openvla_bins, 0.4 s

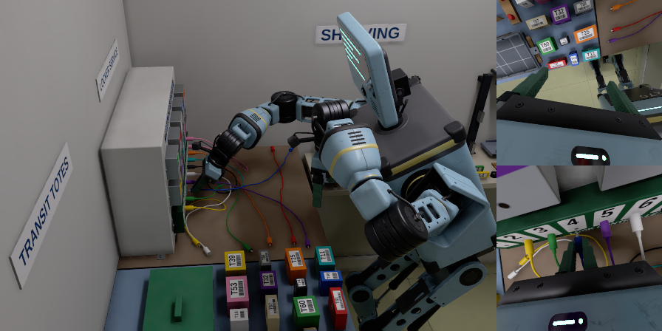R -177 78 1688, -57 72 40, -7 -52 85, 13. L 193 61 1256, 1 84 54, 41 -49 77, 110. Base. Camera 1056, -1 -85 -53

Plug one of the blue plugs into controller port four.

116 128 128 128 127 129 1 128 128 128 128 128 128 255 128 128 128
